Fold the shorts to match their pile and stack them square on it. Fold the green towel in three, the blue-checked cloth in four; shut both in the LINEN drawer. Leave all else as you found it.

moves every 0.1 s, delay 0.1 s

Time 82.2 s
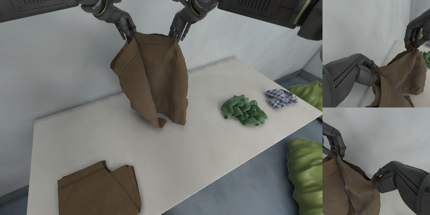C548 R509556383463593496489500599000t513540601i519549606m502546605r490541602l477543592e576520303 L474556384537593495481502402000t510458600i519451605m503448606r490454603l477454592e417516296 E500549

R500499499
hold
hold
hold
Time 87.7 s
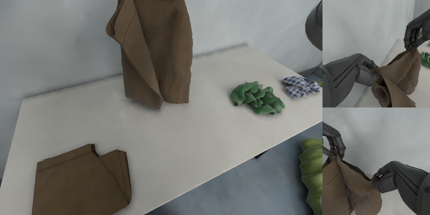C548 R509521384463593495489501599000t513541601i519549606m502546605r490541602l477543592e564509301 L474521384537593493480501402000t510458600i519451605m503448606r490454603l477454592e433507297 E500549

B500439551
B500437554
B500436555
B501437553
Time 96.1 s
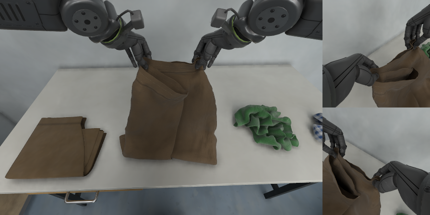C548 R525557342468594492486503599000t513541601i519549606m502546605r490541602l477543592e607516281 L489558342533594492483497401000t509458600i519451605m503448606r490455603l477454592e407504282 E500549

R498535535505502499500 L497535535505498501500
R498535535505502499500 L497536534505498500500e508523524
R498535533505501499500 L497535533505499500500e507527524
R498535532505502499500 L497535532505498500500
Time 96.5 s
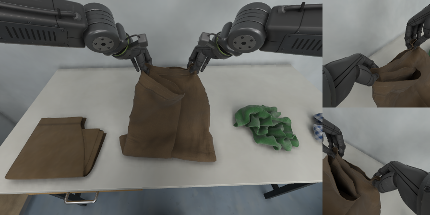C548 R524570354468595498488499599000t513541601i519549606m502546605r490541602l477543592e603519287 L489570354532595497485502401000t509457600i519451605m503448606r490455603l477454592e411509288 E500549

R498536532506502499500 L497535533505498500500
R498536533505502499500 L498536533505498501500
R499536533505501499500e482518522 L498536534505499502500e511533522
R498536533505501498500 L498536533505499502500e511535521
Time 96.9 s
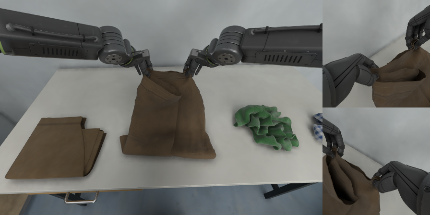C548 R523581365469595503490494599000t513541601i519549606m502546605r490541602l477543592e598525294 L488581364532595501487506401000t509457600i519451605m503448606r490455603l477454592e414517296 E500549

R498536533505501498500 L498535533505499502500e513534520
R498536533505501498500 L498536533505498502500e517531518
R499537532504501498500 L498536533505498502500e519529516
R499537532504502498500 L498536532505499502500e522530516
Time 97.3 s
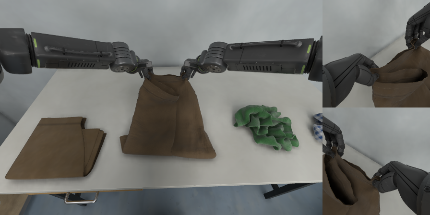C548 R522595378471595508490489599000t513541601i519549606m502546605r490541602l477543592e591531301 L487595378529596507488511401000t509457600i519451605m503448606r490455603l477454592e418529303 E500549

R499537532505502498500 L498536532505499502500e523532515
R499537532505502497500 L498537532505499502500e523536513
R499538531505501497500 L498537531505498502500e523542512
R498538530505501496500 L498538530506498503500
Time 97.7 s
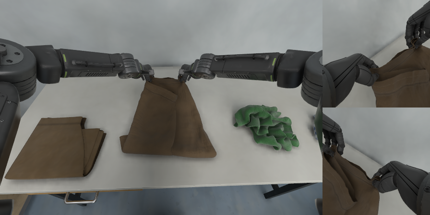C548 R522608390474596513491485598000t513541601i519549606m502546605r490541602l477543592e583541307 L487608389526596512488516402000t509457600i519451605m503448606r490455603l477454592e425539308 E500549

R498538529506501496500 L499537529506499503500
R499535526506501496500 L499534526506499503500
R499530522505501497500 L499530523505499503500e530538502
R499523517504501497500 L499524518504499503500e526536499
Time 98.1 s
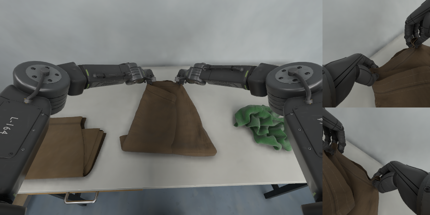C548 R521621400478596518491479597000t513541601i519549606m502546605r490541602l477543592e572552311 L486621399523596518489521403000t509457599i519451605m503448606r490455602l477454592e434552311 E500549

R499517512503501498500 L498518512503499502500
R500510506 L498510506
hold
hold
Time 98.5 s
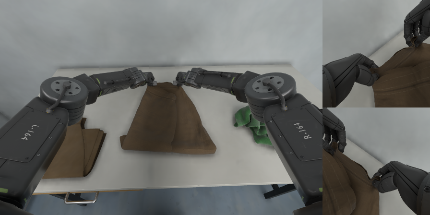C548 R521627405480596521491477597000t513541601i519549606m502546605r490541602l477543592e564559312 L486627404521596520489523403000t509457599i519451605m503448606r490455602l477454592e441562311 E500549

R501499498
hold
hold
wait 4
R500499496 L499499496 B501500500
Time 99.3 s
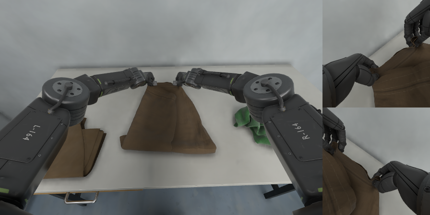C548 R521628405480596521492477597000t513541601i519549606m502546605r490541602l477543592e564560312 L486627405521596521489523403000t509457599i519451605m503448606r490455602l477454592e442563311 E500549

R500499495 L499499494 B502500500
R501499493 L499499493 B504500500
R501499491 L499499491 B506500500
R501499489 L499499489 B508500500
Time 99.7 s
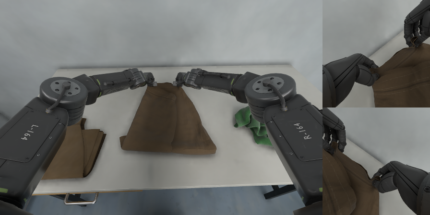C548 R521628404480596521492477597000t513541601i519549606m502546605r490541602l477543592e565560312 L486627404521596521489524403000t509457599i519451605m503448606r490455602l477454592e441562311 E500549

R500499487 L499499487 B509500500
R500498486 L499499485 B510500500
R500498484 L498498484 B511500500
R501498482 L499498482 B513500500
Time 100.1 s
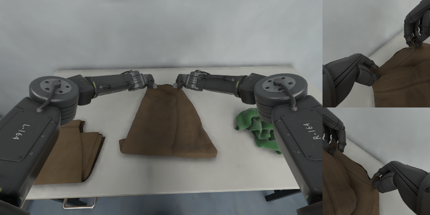C548 R521628400480596521492477597000t513541601i519549606m502546605r490541602l477543592e569559311 L486628400521596521489523403000t509457599i519451605m503448606r490455602l477454592e436561310 E500549

R501499481 L499499481 B514500500
R501499481 L499499481 B515500500
R500500480 L499499480 B515500500
R500499478 L498499479 B516500500
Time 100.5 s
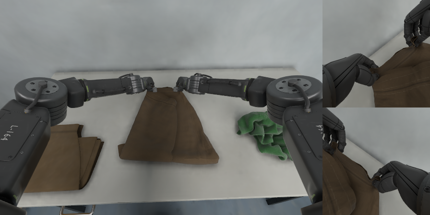C548 R521627394480596522492476597000t513541601i519549606m502546605r490541602l477543592e575559309 L486628394521596521489524403000t510457599i519451605m503448606r490455602l477454592e430561308 E500549

R500499478 L499499478 B517500500
R501499478 L499499477 B517500500
R501500478 L499499478e487499496 B517500500
R500499478 L499499478e488499496 B516500500
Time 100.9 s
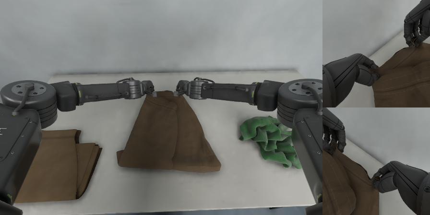C548 R521628387480596522492476597000t513541601i519549606m502546605r490541602l477543592e581560307 L486628387521596521489523403000t510457599i519451605m503448606r490455602l477454592e424562306 E500549

R500499478 L499499478e487499495 B516500500
R500499479 L499499478e489501496 B516500500
R501499479 L499499479 B515500500
R500499481e507498497 L499499482 B514500500
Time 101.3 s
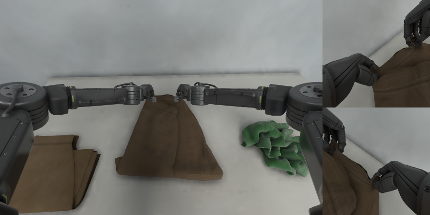C548 R521627380480596522492476597000t513541601i519549606m502546605r490541602l477543592e586560305 L486627380521596521489524403000t510457599i519451605m503448606r490455602l477454592e419562305 E500549

R501499481 L499499482 B513500500
R500499483 L499498483 B513500500
R500499485 L499499485 B511500500
R500499487 L499499487 B510500500
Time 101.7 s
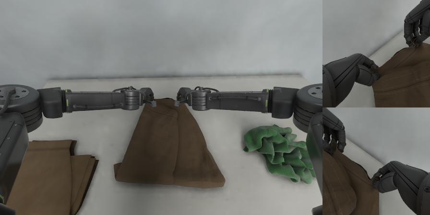C548 R521627374480596522492476597000t513541601i519549606m502546605r490541602l477543592e589559303 L486627374521596521489524403000t510457599i519451605m503448606r490455602l477454592e416562303 E500549

R501499488 L499499488 B508500500
R501499489 L499498490 B507500500
R501499492 L499499492 B505500500
R500499494 L499499494 B503500500
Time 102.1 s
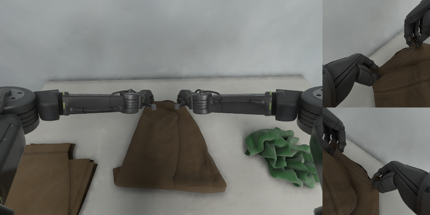C548 R521627371480596521492477597000t513541601i519549606m502546605r490541602l477543592e592560303 L486627370521596521489523403000t510457599i519451605m503448606r490455602l477454592e414563303 E500549

hold
L499499497
hold
hold
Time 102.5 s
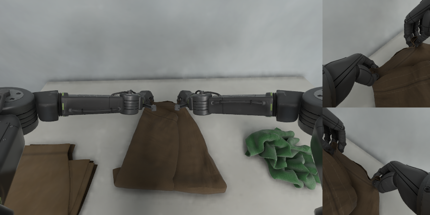C548 R521627370480596521492477597000t513541601i519549606m502546605r490541602l477543592e592560303 L486627369521596521489523403000t510457599i519451605m503448606r490455602l477454592e413563303 E500549

hold
R502505502497500498500 L500505502498502500500
R504511504494499497500 L499511504497504501500
R506518508490499494500 L499518506494508502500
R507520509488498493500t506529479 L498520507493510502500i497522489
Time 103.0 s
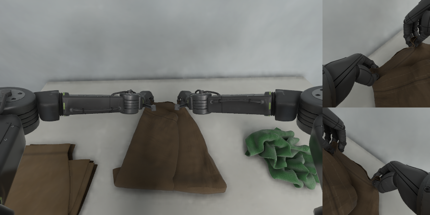C548 R522629371481597518491480598000t513541601i519549606m502546605r490541602l477543592e591560303 L487629370521596519487522403000t510457599i519451605m503448606r490455602l477454592e414563303 E500549

R506514507490499494500t504522487i498480491m502492496r500502500l500502500 L498514506494508502500
R505506504494499496500t501504498i498491497m502498499r500506500l499505500 L497507503
Rt500489503i499501499m501504500r500507500l500509500 L497501500l500501500
Rt500487503i500501499m501505500r500508500l500507500
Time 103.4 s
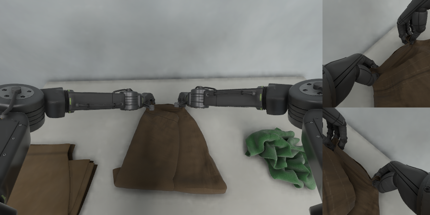C548 R523635373487599507488492599000t513540601i518550606m503546605r490543602l477545592e586558306 L487635372521597510477514404000t510457599i520451605m503448606r490455602l477454592e418562305 E500549

R502500499t498487503m500505500l500505500 Lm501515493
Rt498491501m500502500
Rt499498500
Rt500499500i500502500m500502500r500503500l500503500 Li497523489r500502500
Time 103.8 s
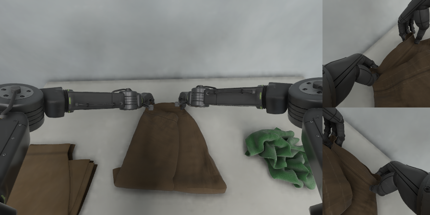C548 R524635373488599506488493599011t513527605i518551605m503551605r490550602l477552592e585557306 L486635372520597510477514404000t510457599i519451605m502448606r490455602l476455592e417562305 E500549

Lt508473481
Rt500498500i500503500m500503500r500504500l500504500
R500499499t500498500i500503500m500503500r500503500l500504500 Lt509473481
Rt500498500 Li498524488
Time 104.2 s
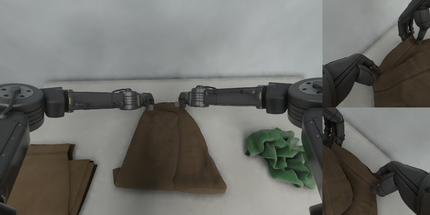C548 R524635373488599506488493599016t512525605i518553605m503554605r490554602l476555592e585557306 L486635372520597510477514404000t509457600i518451605m501449606r490456603l476455592e417562305 E500549

hold
Rt500498500i500502500m500502500r500502500l500502500
R501499500499500499500t500497500i500503500m500503500r500503500l500502500
R504499503498500499500i500502500m500502500
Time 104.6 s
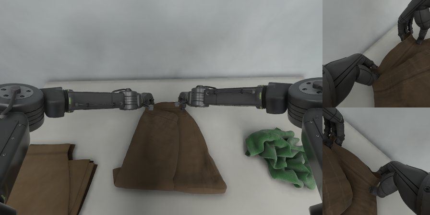C548 R524635373488599506488493599021t512523605i518556605m503556605r490556602l476559592e585557306 L486635372520597510477514404000t509457600i518451605m501449606r490456603l476455592e417562305 E500549

R511499512497500498500t500496500i500504500m500504500r500504500l500504500
R518498520496500498500t500498500i500502500m500502500r500502500l500502500e489492506
R519497522496499497500t500495500i500504500m500504500r500504500l500504500e488492506
R515495518497497497500t500498500i500502500m500501500r500502500l501502500e489492505
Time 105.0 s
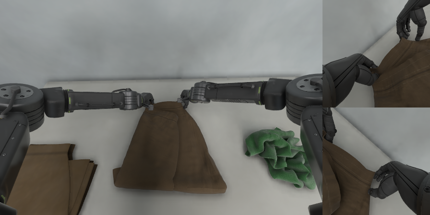C548 R528635378491600502488497599028t512519605i518560605m503560605r490560602l476562592e584556307 L486635372520597510477514404000t509457600i518451605m501449606r490456603l476455592e417562305 E500549

R509489510500492497500t500495500i500504500m500504500r500504500l501504500e495491503
R503482502503487497500t500498500i500502500m500502500r500502500l500502500
R500476497505484496500t501495500i500504500m500505500r500504500l500504500
R498474494506482497500t501498500i500502500m500502500r500502500l500502500
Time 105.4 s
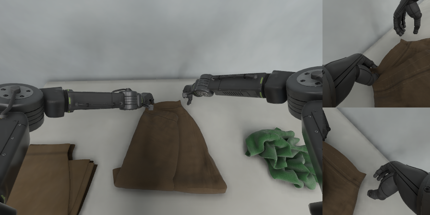C548 R531631381494600501477497597036t512515605i518564605m503564605r490564602l477566592e582552308 L486635372520597510477514404000t509457600i518451605m501449606r490456603l476455592e417562305 E500549

R497479493505482497500t500496500i500504500m500503500r500504500l500504500
R496487492503482498500t500498500i500502500r500502500l500502500e509499496
R496494491501482499500t500498500i500502500m500502500r500502500l500502500e506501497
R495498489500481499500t500498500i500502500m500502500r500502500l500501500
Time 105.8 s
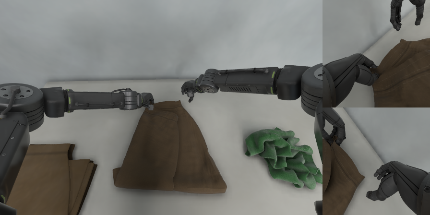C548 R530624380497600506456494590043t513511605i518567605m503567605r489568602l477569592e586547306 L486634372520597510477514404000t509457600i518451605m501449606r490456603l476455592e417562305 E500549

R493499487500481500500l500501500
R491499485500481500500l500501500
R490500482500481500500
R489500480500481499500t500499500m500501500r500501500l500501500
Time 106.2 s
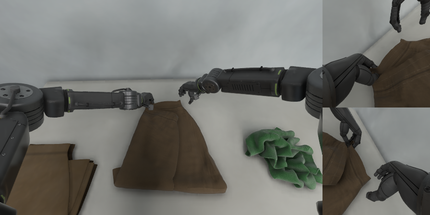C548 R528624376496600505437494578046t513510605i518569605m503569605r489569602l477571592e589548305 L486634372520597510477514404000t509457600i518451605m501449606r490456603l476455592e417562305 E500549

R488501477499481499500
R486501476499481499500t500499500i500501500m500501500l500501500
R484501474499481499500
R484501473499481500500t500499500m500501500r500501500
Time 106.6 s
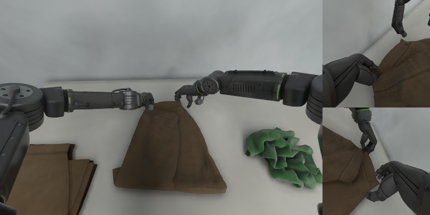C548 R524624368497600503421495561048t512509605i518569605m503570605r489570602l477572592e591551304 L486634372520597510477514404000t509457600i518451605m501449606r490456603l476455592e417562305 E500549

R485501474499483500500e501506499
R486501476499485500500e499504500
R488501481500489499500e498503501
R490501485500492500500e499506500
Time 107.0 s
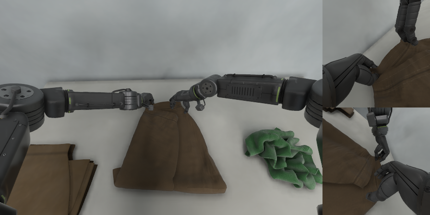C548 R519626359497600502410496544049t512508605i518570605m503570605r489571602l477572592e592554303 L486635372520597510477514404000t509457600i518451605m501449606r490456603l476455592e417562305 E500549

R495501490500495500500e500505500
hold
hold
hold
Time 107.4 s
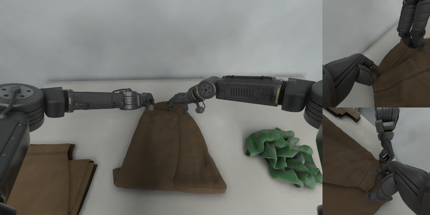C548 R517626357497600502408496539049t512508605i518570605m503570605r489571602l477572592e592554303 L486635372520597510477514404000t509457600i518451605m501449606r490456603l476455592e417562305 E500549

hold
hold
R499499499
R498500500 L499500500
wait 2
L500500499
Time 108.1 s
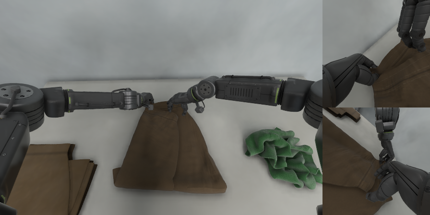C548 R517626357497600501408496539049t512508605i518570605m503570605r489571602l477572592e592555303 L486635372520597510477514404000t509457600i518451605m501449606r490456603l476455592e417562305 E500549

L500500499
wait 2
R496507496500497500500
R494515494500494500500
R494521494500494500500
R497522497500496500500
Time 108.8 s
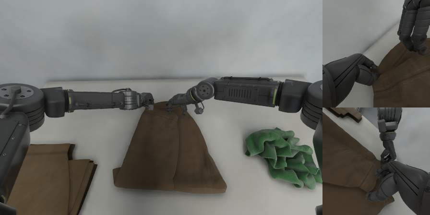C548 R516628356497600501407496536049t512508605i518570605m503570605r489571602l477572592e591557304 L486635372520597510477514404000t509457600i518451605m501449606r490456603l476455592e417562305 E500549

R498516498
hold
hold
R500499499
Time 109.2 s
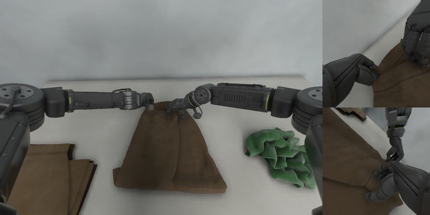C548 R515634355496600501405496532049t512508605i518570605m503570605r489571602l477572592e590561304 L486635372520597510477514404000t509457600i518451605m501449606r490456603l476455592e417562305 E500549

hold
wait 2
R500502499
R500505499
R500505499
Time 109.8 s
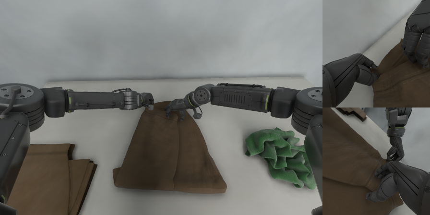C548 R515634355496600501405496532049t512508605i518570605m503570605r489571602l477572592e590561304 L486635372520597510477514404000t509457600i518451605m501449606r490456603l476455592e417562305 E500549

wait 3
Rt500502500i500499500m500498500r500498500l500498500
R499500499t500505500i500497500r500494500l500494500
Rt500502500i500498500r500498500l500499500
Rt500505500i500497500m500498500r500495500l500496500
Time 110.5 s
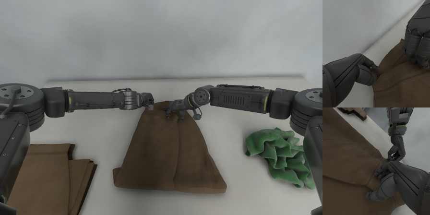C548 R515636356496600501405496532048t512509605i518569605m503570605r489570602l477571592e589562304 L486635372520597510477514404000t509457600i518451605m501449606r490456603l476455592e417562305 E500549

R499499499t501517497i499491499m500494499r500495500l500496500
Rt500503500i500498500m500499500r500498500l500498500
R499499499t501509498i500493499m500495499r500495500l500495500
Rt501513497i500490499m500493500r500494500l500494500
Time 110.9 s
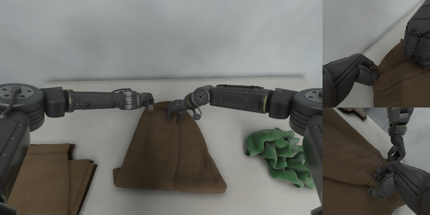C548 R515636356496600501405496532031t513521604i517563605m503565605r489564602l477565592e589562304 L486635372520597510477514404000t509457600i518451605m501449606r490456603l476455592e417562305 E500549

R499500499m500493499
R498500499t500510497i500493499m500495499r500495500l500496500
Rt500503500m500496500r500495500l500495500
Rt499498501i500499500
